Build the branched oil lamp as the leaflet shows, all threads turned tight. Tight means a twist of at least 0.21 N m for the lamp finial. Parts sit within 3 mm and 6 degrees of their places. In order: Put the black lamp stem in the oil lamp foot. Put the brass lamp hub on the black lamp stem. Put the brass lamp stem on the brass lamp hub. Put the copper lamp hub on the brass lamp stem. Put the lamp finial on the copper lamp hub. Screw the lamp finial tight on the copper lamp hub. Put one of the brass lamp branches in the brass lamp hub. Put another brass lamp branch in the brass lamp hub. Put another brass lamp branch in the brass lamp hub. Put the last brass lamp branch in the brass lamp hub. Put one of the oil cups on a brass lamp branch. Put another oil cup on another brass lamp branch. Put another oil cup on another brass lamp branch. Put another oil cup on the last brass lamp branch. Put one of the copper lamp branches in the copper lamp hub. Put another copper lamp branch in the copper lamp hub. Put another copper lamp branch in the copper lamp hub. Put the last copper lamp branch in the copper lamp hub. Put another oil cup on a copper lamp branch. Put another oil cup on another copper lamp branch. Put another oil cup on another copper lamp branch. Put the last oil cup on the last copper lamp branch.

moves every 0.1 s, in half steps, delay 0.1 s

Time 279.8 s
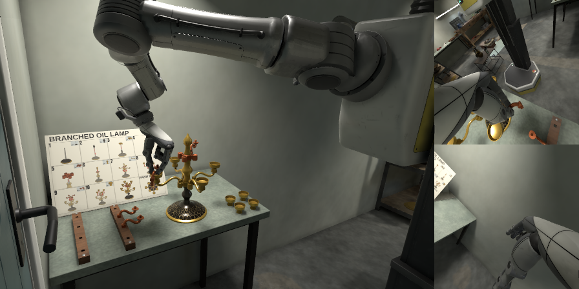C517 R599515548506600503433502575104t509490633i525612635m507613635r489613631e698480526 L455579449485598492401484498000t517459634i517439635m507451568r489454560e457482385

L507440604506398490500t501485495
L499448605509398489500t501485495
L496458602511400491500t501485495e502484513
L494472583511414494500t501485494
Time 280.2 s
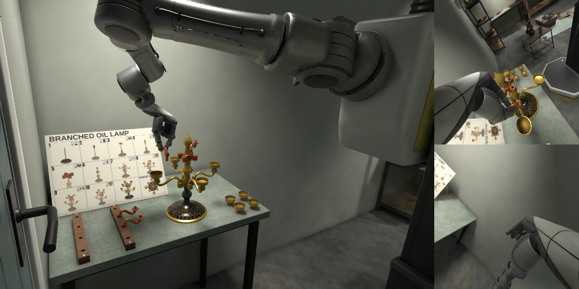C517 R598515548506600503433502575104t509490633i525612635m507613635r489613631e698480526 L457567470498599488427490433000t517459634i517439635m507451568r489454560e458478385

L497484561508434497500t501485494
L501494535506456500500t501485494
L507500519504472501500t501485495
Lt500485495
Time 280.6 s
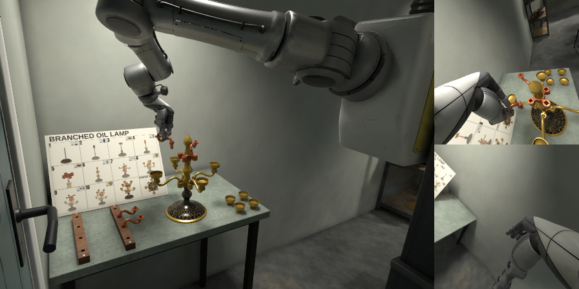C517 R599515548506600503433502575104t509490633i525612635m507613635r489613631e698480526 L456564483506600493466495406000t517458634i517439635m507451568r489454560e459475386

Lt500485495
Lt500485495
L503498500502500501500t500485495
Lt500485495
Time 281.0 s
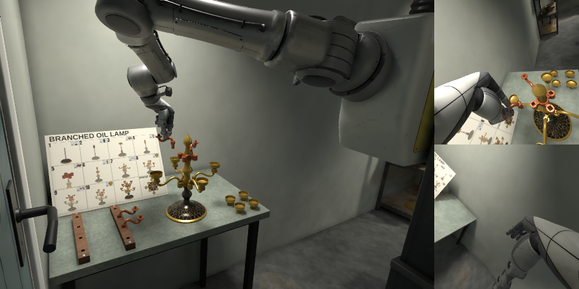C517 R598515548506600503433502575104t509490633i525612635m507613635r489613631e698480526 L457564484506600494472496404000t517459634i517439635m507451568r489454560e459474386

Lt500485494
L504496498t500485494
L517498493496500502500t500485494
L530500489492500501500t500485495
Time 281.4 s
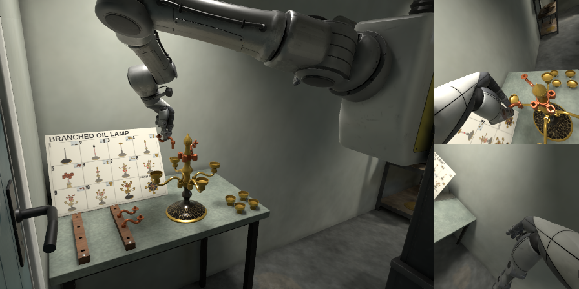C517 R599515548506600503433502575104t509490633i525612635m507613635r489613631e698480526 L457564484505600495472496404000t517459634i517439635m507451568r489454560e459474386

L535502491490500502500t500485495
L531502492493500502500t500486495
L522502493t500485495
L512500495t500485495
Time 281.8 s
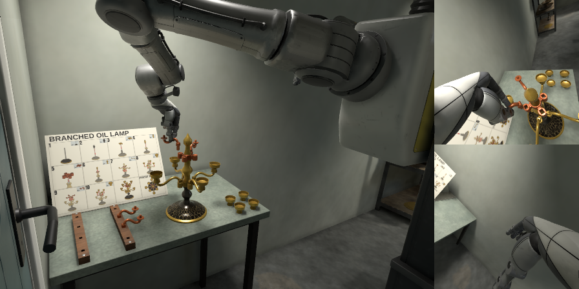C517 R599515548506600503433502575104t509490633i525612635m507613635r489613631e698480526 L462565482504599489472490404000t517459634i517439635m507451568r489454560e459473386

L505502497t500485495
L501504498t500485495
L501506498t500485494
L503504500t500485494
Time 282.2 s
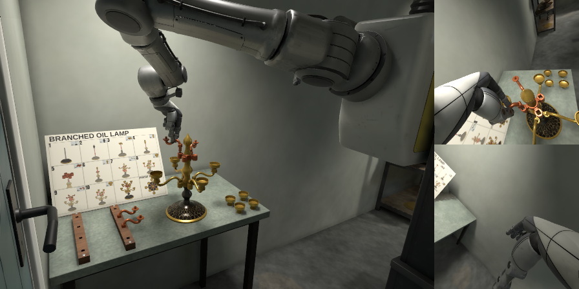C517 R598515548506600503433502575104t509490633i525612635m507613635r489613631e698480526 L464566482504599489472490405000t517459634i517439635m507451568r489454560e459473386

L503504500t500485494
L501504498t500486495
L500502497t500486495e499500513
L498500499t500486495e501494511
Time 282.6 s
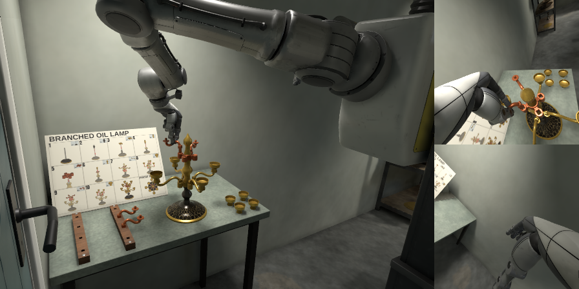C517 R599515548506600503433502575104t509490633i525612635m507613635r489613631e698480526 L463567482504599489472490405000t517459634i517439635m507451568r489454560e459474387

L500502500t500485495e499500513
L503504500t500485495
L505506497t500485495
L505504497t500485495
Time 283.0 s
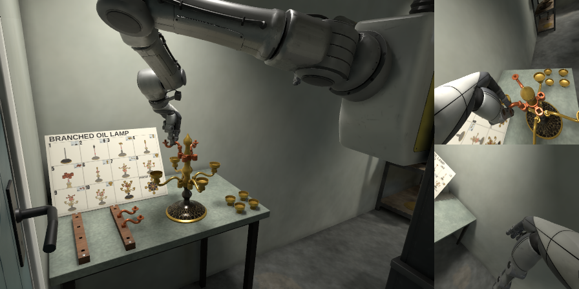C517 R599515548506600503433502575104t509490633i525612635m507613635r489613631e698480526 L463568482504599489472490405000t517459634i517439635m507451568r489454560e459474387

Lt500485495
Lt500485495
Lt500485495
Lt500485495
Lt500485495
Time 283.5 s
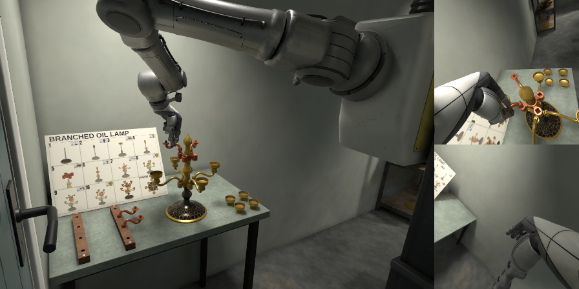C517 R599515548506600503433502575104t509490633i525612635m507613635r489613631e698480526 L463569482504599489472490405000t517459634i517439635m507451568r489454560e459474387

L504500498500500506500t500485494
L505500497502500513500t499485494
L507502498502500513500t499485494
L507504498503500508500t499486495
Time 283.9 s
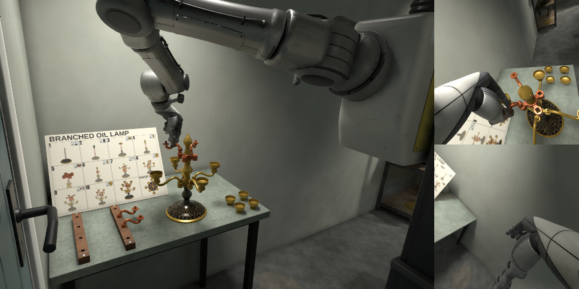C517 R598515548506600503433502575104t509490633i525612635m507613635r489613631e698480526 L464570482499599489472489404000t517459634i517439635m507451568r489454560e459474387

L504506498503500505500t499486495
L504506498503500505500t499485495
L504504498t499485495
L504502498500500503500t499485495
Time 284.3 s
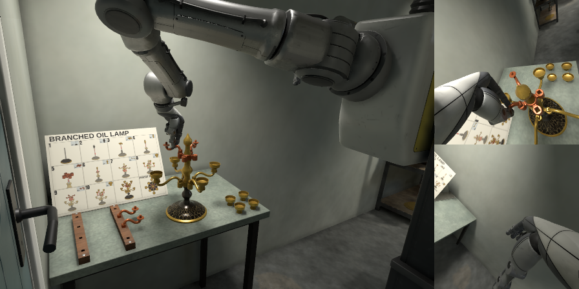C517 R598515548506600503433502575104t509490633i525612635m507613635r489613631e698480526 L464571482495599491473490404000t517459634i517439635m507451568r489454560e459474386

L501500498t499485495
Lt499485495
Lt499485494
Lt499485494
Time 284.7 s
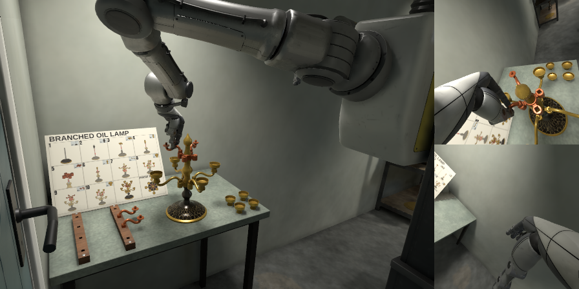C517 R599515548506600503433502575104t509490633i525612635m507613635r489613631e698480526 L464571482494599491473490404000t517459634i517440635m507451568r489454560e459474386

Lt499488496i502511496
Lt500496499i501504499
L503494497t500501500i500499500
L498482496
L491468495t500501500i500499500
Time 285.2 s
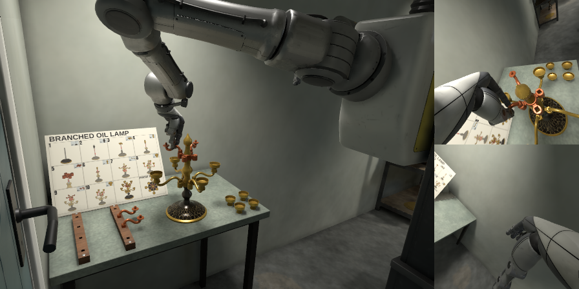C517 R599515548506600503433502575104t509490633i525612635m507613635r489613631e698480526 L464571482494599491473490404000t517460634i518439635m507451568r489454560e459474386

L474460488502502501500t500501500
L459458477500506500500t499505500i499495500m500500502r500501504
L454470470500518500500t499508500i499492500m500501508r500501506
L457482467500532500500t499509500i499491500m500501505r500501506
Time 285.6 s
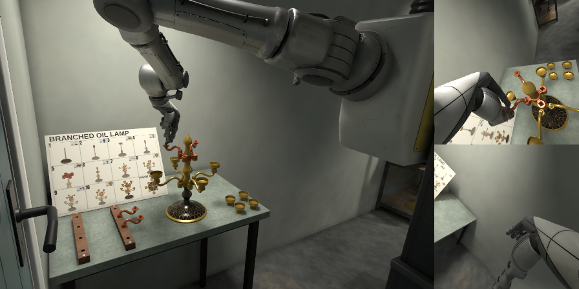C517 R599515548506600503433502575104t509490633i525612635m507613635r489613631e698480526 L459564480494599491471490405001t517462634i518437635m507451568r489454561e459472382

L458496466500546497500m500503506r500501506
L458502463501554496500m500501504r500501505
L459510459502564494500m500501504r500501504
L461516453504574493500e492532533
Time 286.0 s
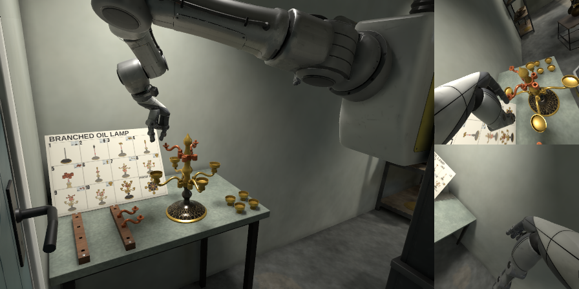C517 R598515548506600503433502575104t509490633i525612635m507613635r489613631e698480526 L448563472493600495441492420013t515470634i517428635m507454576r489456570e459474381

L462528446502586491500m500500502e489542555
L465540443502596491500m500499502e489552570
L472556441497602495500e492558578
L480568440494606500500m500499502e495560575
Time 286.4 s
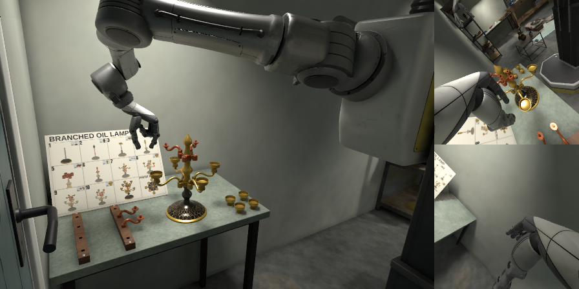C517 R598515548506600503433502575104t509490633i525612635m507613635r489613631e699480526 L441568463497600501408498460014t515471634i517428635m507454578r489456571e457480388

L490580441493608508500e500552561
L498590442495608512500e502546544
L506606447497606516500e499548531
L510618455500602516500e502550523
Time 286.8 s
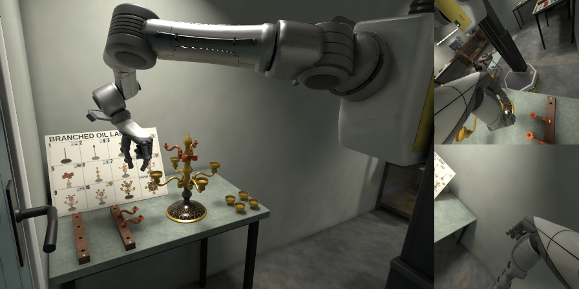C517 R598515548506600503433502575104t509490633i525612635m507613635r489613631e698480526 L438584452496600502406495533014t515471634i517428635m507453580r489456571e457490398

L509618468501586511500e503556530
L506606481501566508500
L501580493500540506500
L500554497499520504500
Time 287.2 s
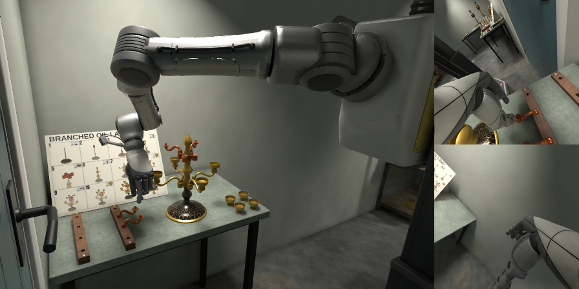C517 R599515548506600503433502575104t509490633i525612635m507613635r489613631e698480526 L439607446492599507441489580014t515471634i517428635m507453580r489456571e457500402

L500526500500508503500
hold
hold
L503498497
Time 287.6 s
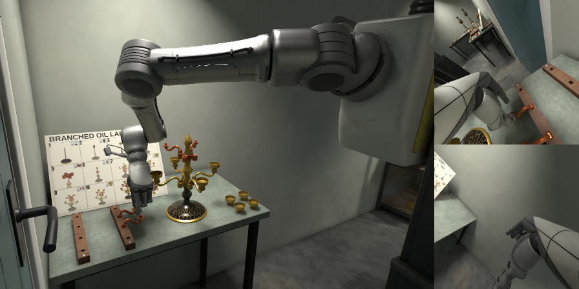C517 R598515548506600503433502575104t509490633i525612635m507613635r489613631e698480526 L439614446491599508449488585014t515471634i517428635m507453580r489456571e458505404

hold
hold
L501498498
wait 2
L491518495t501497500i500502500
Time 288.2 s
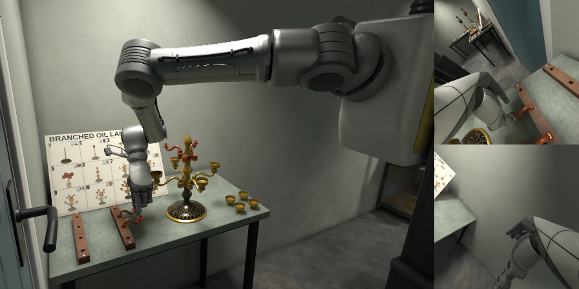C517 R598515548506600503433502575104t509490633i525612635m507613635r489613631e698480526 L439615445491599508449488585014t515471634i517428635m507453580r489456571e458505404

L484536494t501495500i500504500
L481544494500500503500
L483536495t500501500i499500500
L490526496t500496499i500504499m500500499r500500499
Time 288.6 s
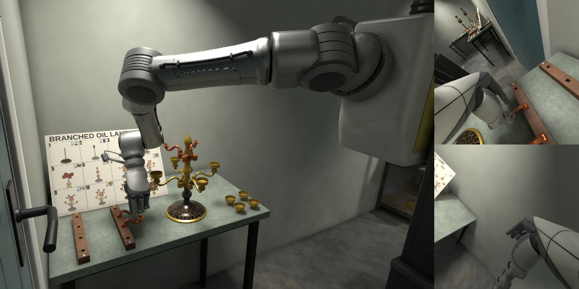C517 R599515548506600503433502575104t509490633i525612635m507613635r489613631e698480526 L436621445491599508449488585008t516467634i517431635m507453580r489456571e459510406

L495512496t500500501i500501500m499500500r500500501
Lt500499500r500500501
Lt500496499i500504499m500500499r500500499
Lt500499500i500499500m500500501r500501500
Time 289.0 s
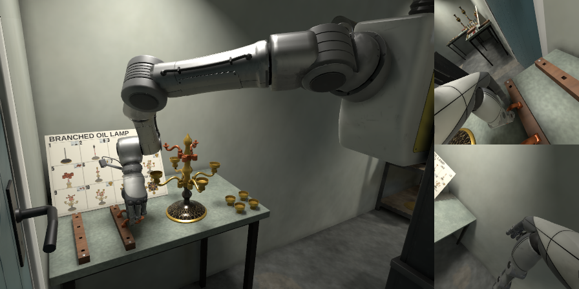C517 R598515548506600503433502575104t509490633i525612635m507613635r489613631e698480526 L434625444490599508449488585007t516466634i517432635m506453580r489456572e460513407

Lt500501500i500500501
Lt500501501m500500501r500500501
Lt501497500i500503500
L503498500i500506500
Lt501495500i500506500
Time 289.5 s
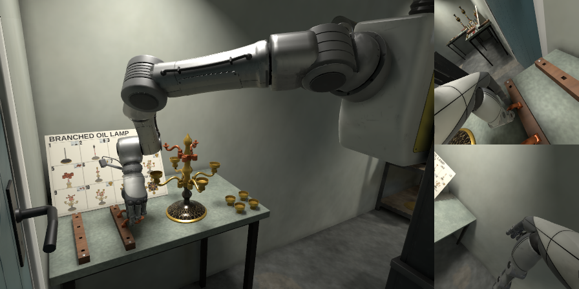C517 R598515548506600503433502575104t509490633i525612635m507613635r489613631e698480526 L434625444490599508449488585005t516464634i517433636m507453581r489457572e460513407

Lt500501500i500505500
Lt500501500i501506500
hold
Lt501493498i501507497m500500499r500500499
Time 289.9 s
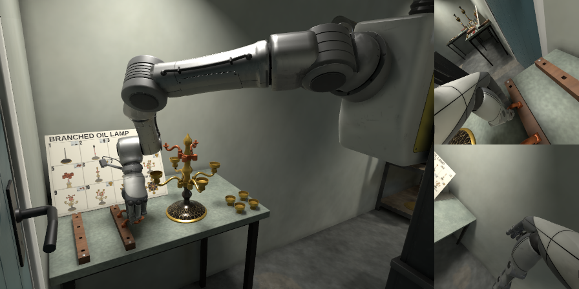C517 R599515548506600503433502575104t509490633i525612635m507613635r489613631e698480526 L434625444490599508449488585001t516463634i517439636m507453580r489457572e460513408

Lt501487497i502511495m500500497r500500497
Lt502482494i503514493m500500496
L501496498t502484495r500500497
L501492498t501485495i502515494m500500497r500500497
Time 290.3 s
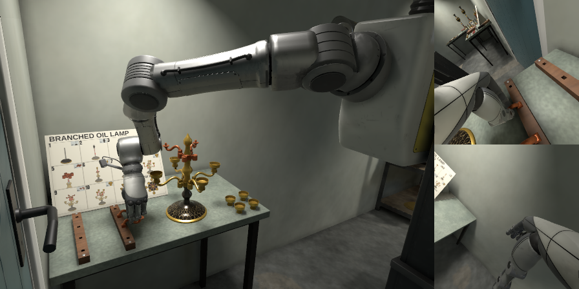C517 R598515548506600503433502575104t509490633i525612635m507613635r489613631e698480526 L434625444490599508449488585000t517461634i518441635m507453578r489456569e460513408

L501488498t501486495m500500497r500500497
L503482500t501485495m500500497r500500497
L503478500t501485495m500500497r500499497
L503472500t501485495m500500497r500499497e498482506
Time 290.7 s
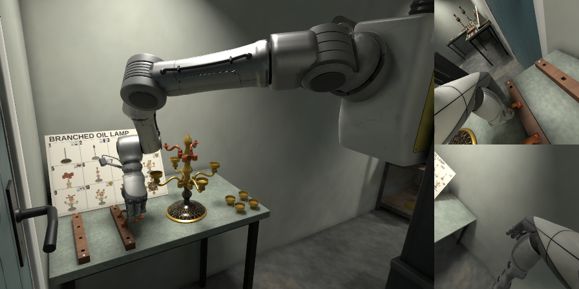C517 R598515548506600503433502575104t509490633i525612635m507613635r489613631e698480526 L434622444490599508449487585000t517460634i517441635m507453574r489456565e459511406

L501470498t501485495m500500497r500499497
L501478498t501485495m500500497r500499497
Lt501485495m500500497
Lt501485495m500499497r500499498
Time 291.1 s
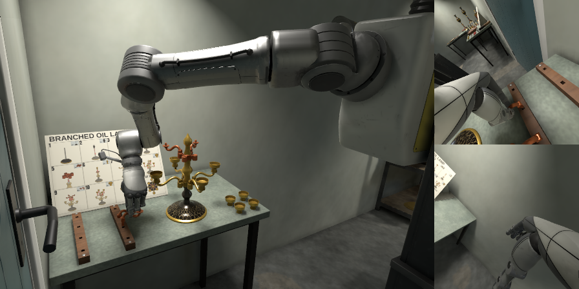C517 R599515548506600503433502575104t509490633i525612635m507613635r489613631e698480526 L434618444489599508449487585000t517460634i517441635m507453571r489455562e459508406

Lt501485495r500499499
L503494500t501485495
L504478498t501485495
L507456498t501485495
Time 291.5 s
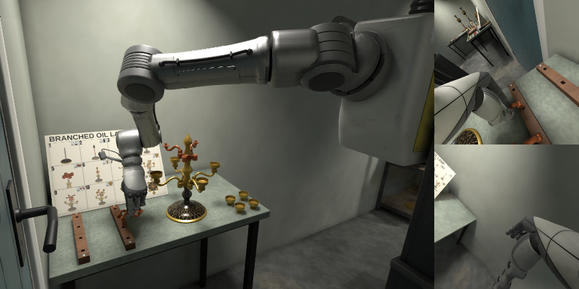C517 R598515548506600503433502575104t509490633i525612635m507613635r489613631e698480526 L434618444490599508449488585000t517460634i517441635m507452568r489454560e459508406

L515428498t501485495
L530408497t501485495
L550392501498502499500t501485495
L570386505500504497500t501485495e498426469
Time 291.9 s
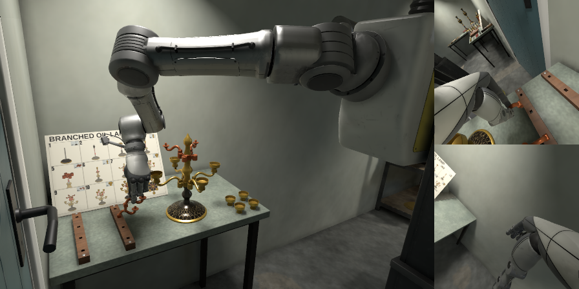C517 R598515548506600503433502575104t509490633i525612635m507613635r489613631e698480526 L440600444489599509450487586000t517460634i517441635m507452568r489454560e457495398

L586388514500516497500t501485495
L595396519501530496500t501485495
L602408526502540494500t501485495
L607416533504546493500t501485495
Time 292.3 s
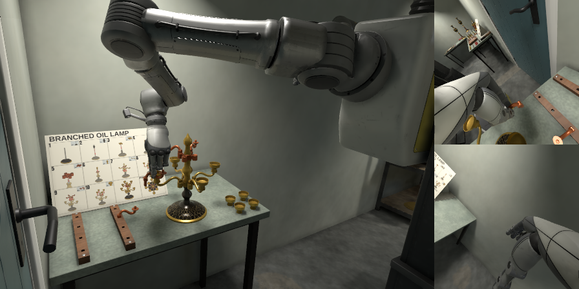C517 R599515548506600503433502575104t509490633i525612635m507613635r489613631e698480526 L455581447492599511462487592000t517460634i517441635m507452568r489454560e457485393

L610426541504552493500t501485495
L613432551501554493500t501485495e507480556
L613442559497554495500t501485495e512486587
L611452565495552496500t501485495e517490602
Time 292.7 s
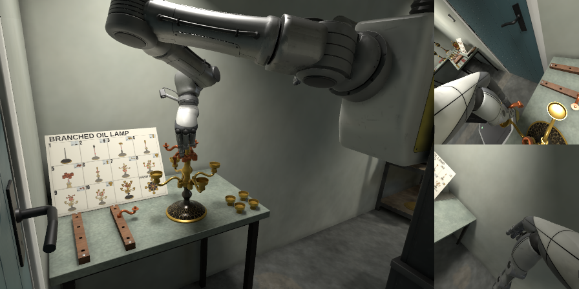C517 R599515548506600503433502575104t509490633i525612635m507613635r489613631e698480527 L478567456500599514496486599000t517460634i517441635m507452568r489454560e458479397

L598470564497546497500t501485495
L576484559498536499500t501485495
L543502545498520499500t501485495
L513514530t501485495
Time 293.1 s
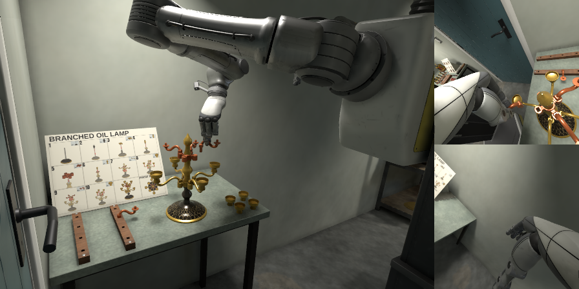C517 R599515549506600503433502575104t509490633i525612635m507613635r489613631e698480527 L496562469505599511526488596000t517460634i517441635m507452568r489454560e462478416

L498512511t501485495
L496504502t501485495
Lt500485495
Lt500485495
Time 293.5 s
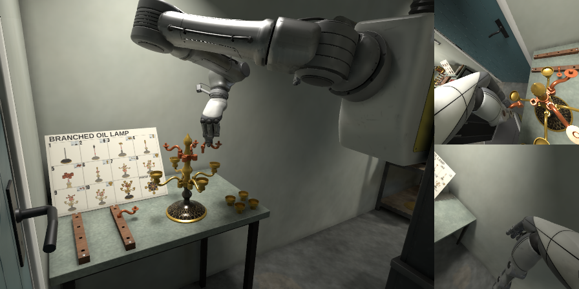C517 R599515548506600503433502575104t509490633i525612635m507613635r489613631e698480526 L496564472506599511526488596000t517460634i517441635m507452568r489454560e463480421

L498498499503500500500t500485495
L487500502504502498500t500485495
L472504505507502498500t500485495
L466504505507502498500t500485494
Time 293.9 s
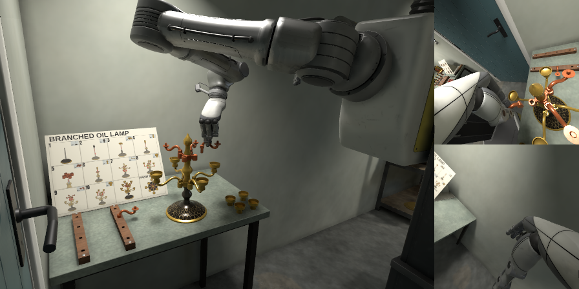C517 R599515548506600503433502575104t509490633i525612635m507613635r489613631e699480526 L494564473506599512527486595000t517460634i517441635m507452568r489454560e462480420

L472504505507502498500t500485494
L483502504t500485495
L494502500t500485495
L498502499t500485495
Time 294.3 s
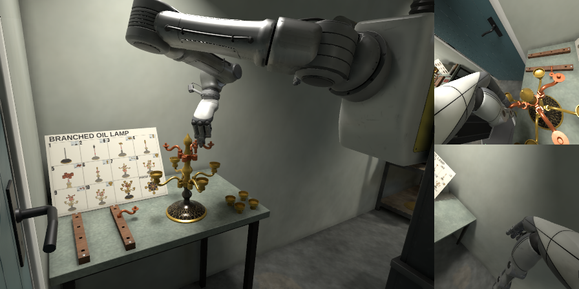C517 R599515548506600503433502575104t509490633i525612635m507613635r489613631e699480526 L489565474508598516528483595000t517460634i517441635m507452568r489454560e461481417

L501504498t500485495
L501504498t500485495
L501506498t500485495
L500504497t500485495
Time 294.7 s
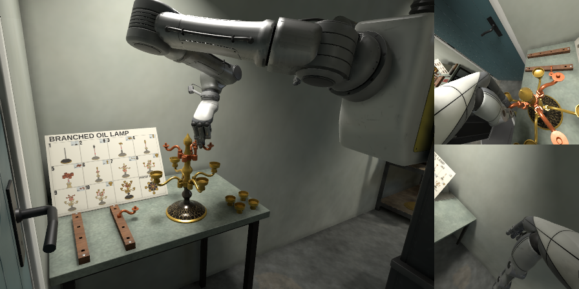C517 R599515548506600503433502575104t509490633i525612635m507613635r489613631e698480526 L489567474508598516528483595000t517460634i517441635m507452568r489454560e461482417

L503504497t500485495
Lt500485495
L505502497t500485495
L504502498t500485495
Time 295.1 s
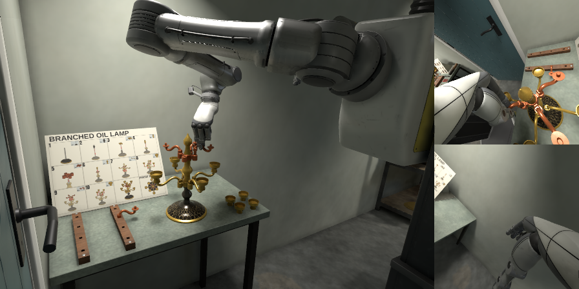C517 R599515548506600503433502575104t509490633i525612635m507613635r489613631e698480526 L489568474508598516528483595000t517460634i517441635m507452568r489454560e461482417

L501504498t500485495
L498504499t500484495
L498506499t500484495i503515495
Lt500484494
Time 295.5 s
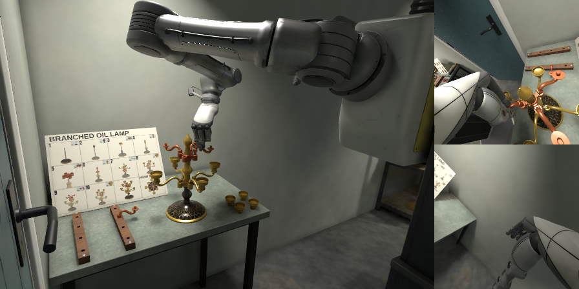C517 R599515548506600503433502575104t509490633i525612635m507613635r489613631e698480526 L489569474508598516528483595000t517460634i517440636m507452568r489454560e461483417

Lt500485494i503515494
Lt500485495
Lt499486495
Lt499485495
